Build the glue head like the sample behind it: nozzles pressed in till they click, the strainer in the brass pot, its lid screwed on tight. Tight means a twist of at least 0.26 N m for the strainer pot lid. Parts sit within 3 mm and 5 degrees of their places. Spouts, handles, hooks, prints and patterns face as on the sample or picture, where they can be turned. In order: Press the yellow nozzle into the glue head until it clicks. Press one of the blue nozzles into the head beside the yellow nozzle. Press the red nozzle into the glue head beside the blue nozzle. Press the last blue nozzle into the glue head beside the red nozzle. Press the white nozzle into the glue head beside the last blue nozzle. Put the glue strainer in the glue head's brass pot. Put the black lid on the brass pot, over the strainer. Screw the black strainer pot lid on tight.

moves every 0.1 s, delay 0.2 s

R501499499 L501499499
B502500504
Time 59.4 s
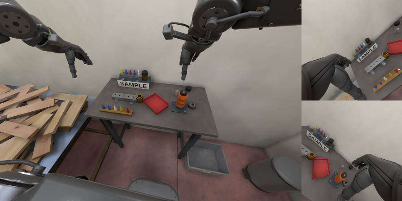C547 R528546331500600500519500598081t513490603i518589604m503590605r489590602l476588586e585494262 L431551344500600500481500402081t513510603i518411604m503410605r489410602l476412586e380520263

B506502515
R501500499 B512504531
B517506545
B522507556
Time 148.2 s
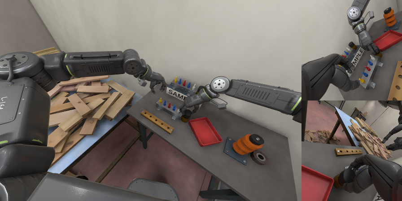C547 R549610330502600500401502514036t512514604i520563605m505563605r492534550l482533546e611548271 L509584346507600503409508460027t513481604i520441605m506441605r492466556l482467550e414538312

R500499498501553501500
R499499498501551501500r499501498l500501499
R499500498501551501500
R500499499501556501500
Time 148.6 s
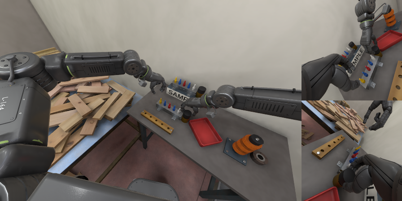C547 R550610330502600499431502572036t513515604i520563605m505563605r492534549l482533544e614538265 L509585346507600503409508460027t513481604i520441605m506441605r492466556l482467550e414538312

R500499499502561501500e488510519
R500499499502565500500
R499499499502567500500e465494539
R499499499501567499500e451477544
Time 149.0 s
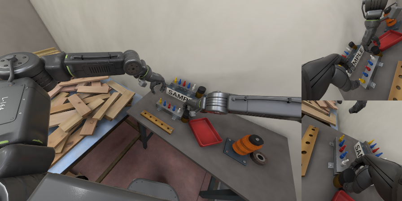C548 R549610330500600498487502599036t512515604i520563605m505563605r491535547l482534543e613539267 L509585346507600503409508460027t513481604i520441605m506441605r492466556l482467550e413538312

R499499499501567499500e435461545
R499499499500567498500e426454540
R500499498500567498500e421455532
R500499498500567498500e421462524
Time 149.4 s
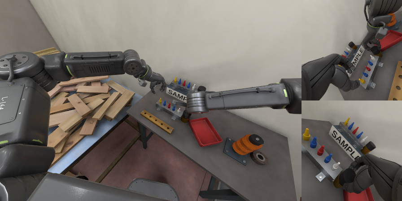C548 R549610330498600499559502580036t511515604i520563605m505563605r491535547l482534543e599533280 L509584346507600503409508460027t513481604i520441605m506441605r492466556l482467550e413538312

R500499498500567498500e428473518
R500498499500557498500e446487513
R499498499500543499500
R499498499500526499500e482502506
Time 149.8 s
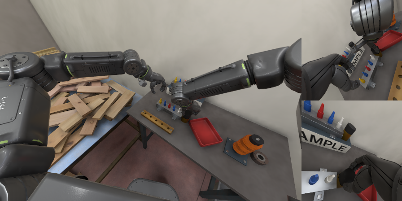C548 R550610330499600500598501517036t512515604i520563605m505563605r491535547l482534543e576519289 L509584346507600503409508460027t513481604i520441605m506441605r492466556l482467550e414538311

hold
hold
hold
hold
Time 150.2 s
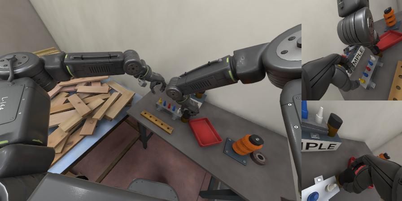C548 R549610330500600500599500487036t512515604i520563605m505563605r491535547l482534543e567519292 L509585346507600503409508460027t513481604i520441605m506441605r492466556l482467550e413538311

R500498499500499500500t501511498i499493499m500493498r500501500
R500497499500497500500t500502500i500499500m500499500r500501500
R500494499500492500500t500499500i500501500m500501500r500499500
R499490499500484500500t500499500i500501500m500501500r500499500
R500491499501467500500t500498500i500501500m500502500
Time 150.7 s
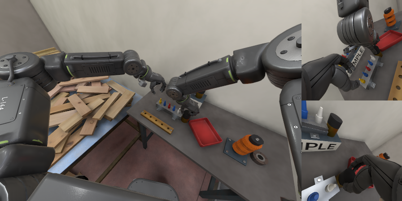C548 R549610330500600500599500488037t512514604i520563606m505564606r491536547l482534543e567519292 L509585346507600503409508460027t513481604i520441605m506441605r492466556l482467550e413538311

R500494498500451500500t500497500i500502500m500502500
R500498498500440500500t500496500i500505500m500504500r500500502l500500501e531490484
R500499498500435500500r500500503l501498502
R500500498500434500500l500499504e558511479
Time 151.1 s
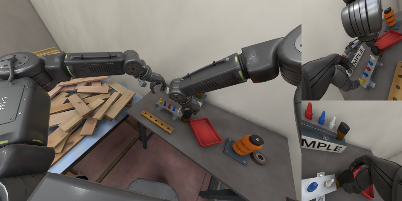C548 R550608330500600500598500520041t512512604i520565606m505566606r491535548l482534543e570515289 L509585346507600503409508460027t513481604i520441605m506441605r492466556l482467550e414538311

R499500498500434501500t501499500r500499505e576530474
R500500498500434501500l500500503e585548467
R501499499501434501500r500500504e582556460
R503499499502434501500r500500502e570556456
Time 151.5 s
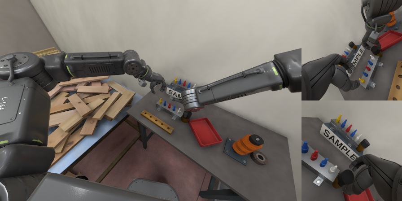C547 R549608330500600499558501582048t512509604i520570606m505570606r492534551l482533547e587516282 L509585346508600503409508460027t513481604i520441605m506441605r492466556l482467550e414538312

R503499499502435501500l500500501e550542461
R503499499501438501500l500500502e532528470
R502499500501442501500
R501498502501446501500e509514492
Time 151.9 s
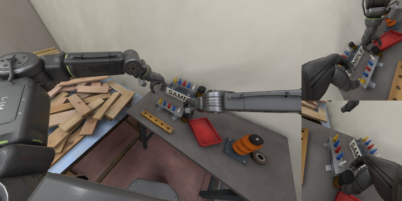C547 R549608330500600498485502599048t513509604i520570606m505570606r492534555l482533549e610533269 L509585346507600503409508460027t513481604i520441605m506441605r492466556l482467550e413538312

R500498502502448502500e506528499
R499498502501447502500
R500499500501442502500
R499499499500437502500
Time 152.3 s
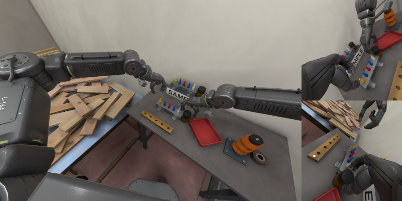C547 R549608330502600499429502570048t513509604i520570606m505570606r492534555l482533550e615539264 L509585346507600503409508460027t513481604i520441605m506441605r492466556l482467550e414538312

R498499498500434502500e478524531
R497499499500435502500e470515537
R498503499500447502500
R498507499500461501500e476504526
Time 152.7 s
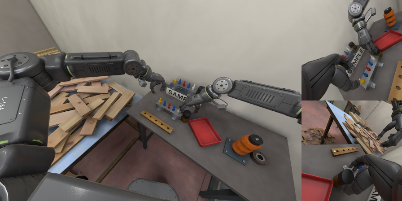C547 R550608330501600499400502509048t513509604i520570606m505570606r492534555l482533550e612549270 L509585346507600503409508460027t513481604i520441605m506441605r492466556l482467550e413538312

R499507498500477500500e483500516 Le502500501
hold
hold
hold
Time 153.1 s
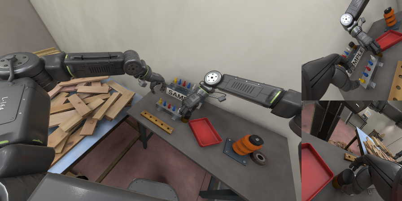C548 R549610330499600500409499459048t513509604i520570606m505570606r492534555l482533550e604551279 L509585346507600503409508460027t513481604i520441605m506441605r492466556l482467550e413538311

hold
Rt500503500i500498500m500497500
Rt500505500i500495500m500494500
Rt500505500
Rt500505500i500495500m500494499
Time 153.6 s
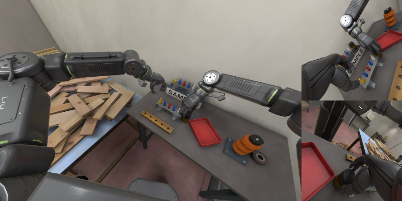C548 R549610330500600500410500456048t513509604i520570606m505569606r492534555l482533550e604551280 L509585346507600503409508460027t513481604i520441605m506441605r492466556l482467550e413538312

Rt500499500i500494500m500494500
Ri500494500m500499500
Rt500504499i499498499m500498499
Rt501513499i499497499m500495498r500500499l501500498
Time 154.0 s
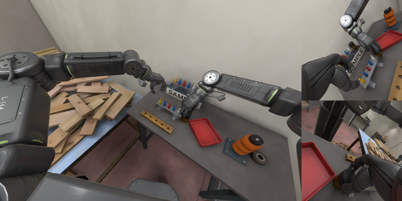C548 R549610330500600500410500456039t513512605i521563606m505563606r492534555l482533550e604551280 L509585346507600503409508460027t513481604i520441605m506441605r492466556l482467550e413538312

Rt501518497i499494498m500492497r500500497
Rt501514498i499494499m500494498
R500499499500501500500i499493499m500492498l501500498
R500499499500508500500r500500498l501500498
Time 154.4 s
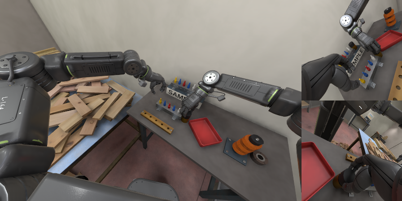C548 R549610330500600500410500456037t513514604i520563605m505563605r492534553l482533549e603551280 L509585346507600503409508460027t513481604i520441605m506441605r492466556l482467550e413538311

R500499499500518500500t501513498r500500498
R500499499501535500500t501514498r500500498l500500498e519495480
R500499499501550500500r500500498l500500498
R500499499501560500500i499492499r500500498e526485468
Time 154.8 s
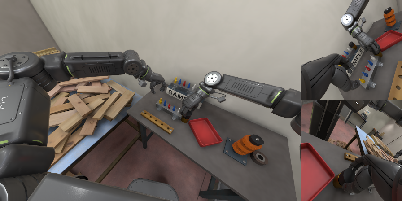C548 R549610330501600500406500467037t513514604i520563605m505563605r492533551l483533547e605551278 L509585346507600503409508460027t513481604i520441605m506441605r492466556l482467550e413538311

R500499499500564501500t501516497m500491498r500501498l500501498e520477472
R500500499500561501500t501518496i499490498m500490497
R500500499501557502500
R500500498501553501500r500501499l500501499
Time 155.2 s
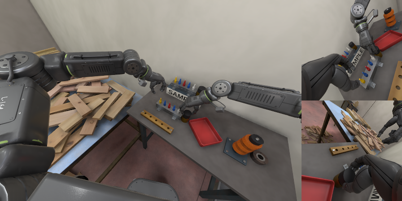C547 R549610330502600499406502533036t513514604i520563605m505563605r492534549l482533544e613546269 L509585346507600503409508460027t513481604i520441605m506441605r492466556l482467550e413538312

R499499498501551501500
R499499498501551501500
R499499499501555501500
R500499499502561501500t504517497m499489497r499501499
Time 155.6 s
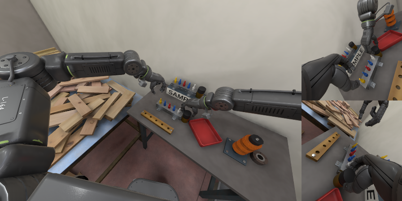C547 R550611330501600499442502581036t512515604i521563605m506563605r492535548l482534543e614536265 L509585346507600503409508460027t513481604i520441605m506441605r492466556l482467550e414538312

R500499499502565500500e481511528
R499499499501567500500e467497538
R499499499501567500500e450477544
R499499499500567499500e435461545
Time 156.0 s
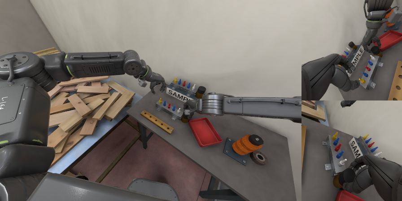C547 R549610330500600499506501600036t513515604i521563605m505563605r491536547l482535543e611539270 L509585346507600503409508460027t513481604i520441605m506441605r492466556l482467550e413538312

R499499499500567498500e426454540
R500499498500567498500e420455533
R500499498500568498500e420462525
R500498498500567498500e427473518
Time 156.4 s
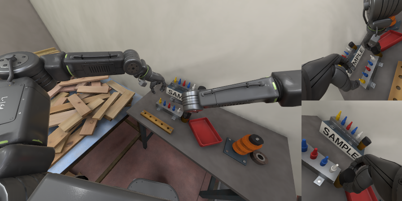C547 R549610330498600499573502568036t512514604i520563605m505563605r491536547l482535543e594529284 L509584346507600503409508460027t513481604i520441605m506441605r492466556l482467550e413538312

R499498499500557498500e446488513
R499498499500543499500e466498509
R499498499500526500500
hold
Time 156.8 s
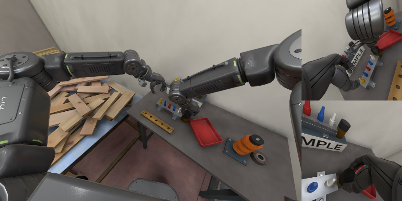C548 R550610330500600500600500503036t513514604i520562605m505563605r491536547l482535543e571519290 L509585346507600503409508460027t513481604i520441605m506441605r492466556l482467550e414538311

R499498499499505500500
hold
hold
hold
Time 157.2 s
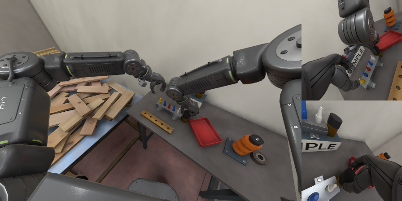C548 R549611330500600500599500487036t512514604i520562605m505563605r491536547l482535543e567519292 L509585346507600503409508460027t513481604i520441605m506441605r492466556l482467550e413538312

R499498498500499500500t502511498i499495499m500494498
R499497498500497500500t500502500i500499500m500499500
R499494499500492500500t500499500i500501500m500501500
R499490499500484500500t500498500i500501500m500501500
R500491499500467500500t500498500i500501500m500501500
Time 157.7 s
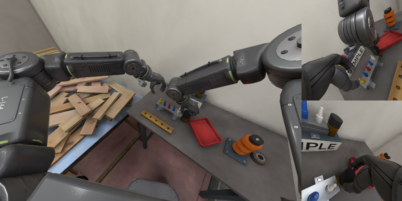C548 R549610330500600500599500489038t512514604i521564605m505564606r491536547l482535543e567519292 L509585346507600503409508460027t513481604i520441605m506441605r492466556l482467550e413538311

R500494498500451500500t500497500i500502500m500502500
R500498498500440500500t500496500i500504500m500504500r500500501l500500501e530490484
R500499498500436500500r500499503l500499503e540496482
R500500498500434500500i499503500r501497504l501498504e559511479
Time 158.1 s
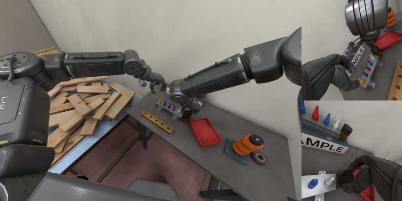C548 R550608330500600500596500528043t512511604i521566605m504566606r491536547l482535543e570515289 L509585346507600503409508460027t513481604i520441605m506441605r492466556l482467550e414538312

R499500498500434500500m501501500r500499505l501499504e576530474
R500500498500434500500t501500500l500500503e584545467
R501499498501434501500r500500502l500500503e580554460
R502499499501434501500r500500502e569556457
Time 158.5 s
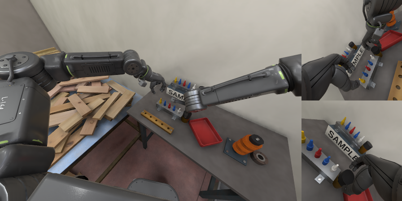C547 R549608330500600499550501587048t512509604i520569605m505569606r492534552l482533547e587516282 L509585346508600503409508460027t513481604i520441605m506441605r492466556l482467550e414538312

R503499499501435501500e550543461
R503499500501438501500r500500502e532528470
R502499500501442501500
R501499501502446502500e509512491
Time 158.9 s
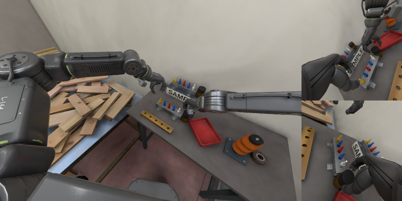C547 R549608329501600498476502597048t513509604i520569605m505569606r492534554l482533550e610533269 L509585346507600503409508460027t513481604i520441605m506441605r492466556l482467550e413538312

R500498502502448502500e506527499
R500498502501447502500
R500499500500442502500
R499499499500438502500
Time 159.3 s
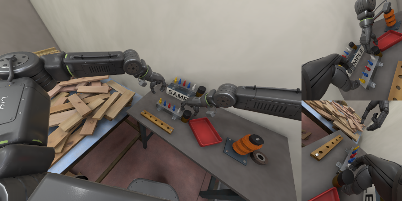C547 R549608330502600499424502564048t513509604i520569605m505569606r492534555l482533550e615538264 L509584346507600503409508460027t513481604i520441605m506441605r492466556l482467550e414538312

R498499499500434502500e478524531
R497499499500435502500e471514535
R498503499500446502500
R498507499500461501500e475504526 Le502501501
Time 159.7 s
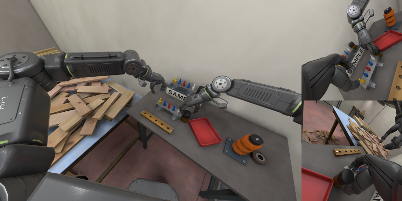C547 R550608330501600499400501499048t513509604i520569605m505569606r492534555l482533550e612549270 L509585346507600503409508460027t513481604i520441605m506441605r492466556l482467550e413538312

R499507499500477500500e484501515
Re490498509
hold
hold
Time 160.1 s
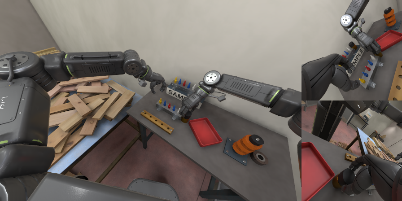C548 R549610330500600500410500457048t513509604i520569605m505569606r492534555l482533550e604551279 L509585346507600503409508460027t513481604i520441605m506441605r492466556l482467550e414538311

hold
Rt500503500i500497500m500497500
Rt500505500i500495500m500494500
Rt500505500
Rt500505500i500495500m500494499
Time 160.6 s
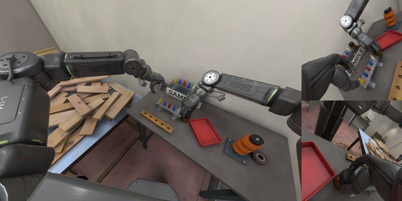C548 R549610330500600500410500456046t513510604i520568605m505568606r492534555l482533550e603550280 L509584346507600503409508460027t513481604i520441605m506441605r492466556l482467550e413538311

Rt500499500i500495500m500494499
Rt500501500i500499500m500498499
Rt500508499i500497499m500496499r500500499
Rt501516497i499495499m500494498r500500497l500500498
R500499499500501500500t501520496i499492498m500491497l501500498
R500499498500508500500t501518497i499492499
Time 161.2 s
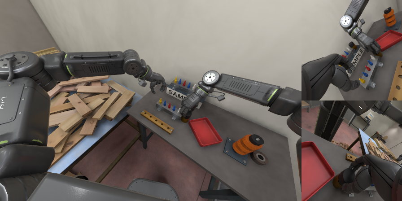C548 R549610330500600500410500456038t513513604i520564605m505563605r492534555l482533550e603550280 L509584346507600503409508460027t513481604i520441605m506441605r492466556l482467550e414538312

R500499498501518500500t501518496i499490498m499490497r500500498l501501498
R500499498501535500500t502518497r500500498
R500499499501550500500r500500498l500500498e525491472
R500499499500560501500i499491499r500500498l500500498
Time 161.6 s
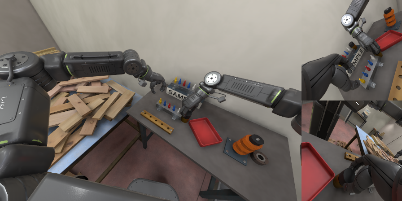C548 R549610330501600500406501467036t512514604i520563605m505563605r492534552l483533547e605550278 L509584346507600503409508460027t513481604i520441605m506441605r492466556l482467550e413538311

R500499499500564501500e520476472
R500499499501561501500r500500498l500500498
R500499499501556501500
R499499498501551502500
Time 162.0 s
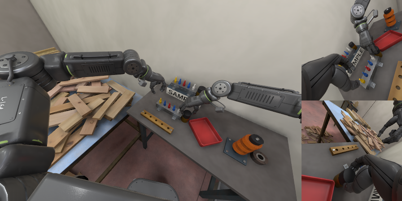C547 R549611330502600499406502533036t512515604i520563605m505563605r492534550l482534545e613546269 L509585346507600503409508460027t513481604i520441605m506441605r492466556l482467550e413538312

R499499497500549502500
R499499498500549501500t502518496i499490498r500501499l500501499
R499499499501553501500
R499499499502559500500
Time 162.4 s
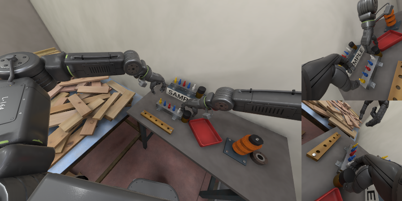C548 R550611330501600499440502580036t511515604i520564605m505563605r492533548l482533544e614536265 L509585346507600503409508460027t513481604i520441605m506441605r492466556l482467550e414538312

R499499499502564500500e482512527
R499499499502566500500t504517496r499501499l500501500e468500537
R498499499501567500500e452481544
R498499499500567499500e439465545
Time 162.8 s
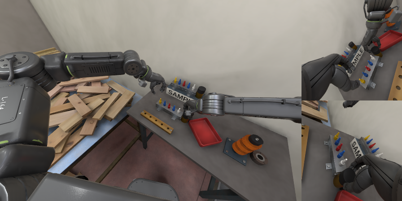C547 R549611330500600499503501600036t512515604i520564605m505563605r492534548l482534543e611539269 L509585346507600503409508460027t513481604i520441605m506441605r492466556l482467550e413538312

R499499499500567498500e429456541
R499499499500567498500e421455534
R500499499500568498500e419460526
R500499499500568498500e425472520
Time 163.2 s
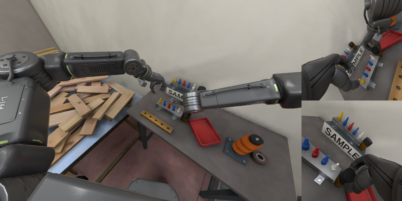C547 R549611330498600499571502571036t512515604i520563605m505563605r491535547l481535543e595530283 L509585346507600503409508460027t513481604i520441605m506441605r492466556l482467550e413538312

R499498499500560498500e442485514
R498498500500546499500
R499498499500529500500e480502506
R499499499499515500500
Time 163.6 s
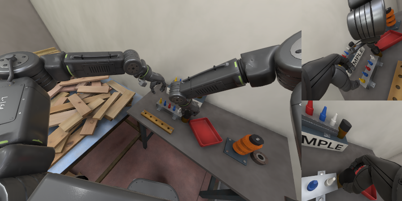C547 R550611330500600500600500506036t512514604i520563605m505563605r491535547l481535543e572519291 L509585346507600503409508460027t513481604i520441605m506441605r492466556l482467550e414538312

Rt505519497m501490498r500501500
hold
R499498499500501500500
hold
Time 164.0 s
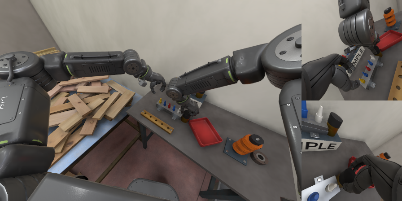C548 R549611330500600500599500487036t512514604i520563605m505563605r491536547l481535543e567519292 L509584346507600503409508460027t513481604i520441605m506441605r492466556l482467550e414538312

R499499499
hold
Rt503513498i499493499m500493498
R499498499499499500500t501504500i500498500m500498500
R499497499499497500500t500499500i500501500m500501500
R499494499499491500500t500499500i500501500m500501500
R499491499500482500500t500498500i500502500m500502500
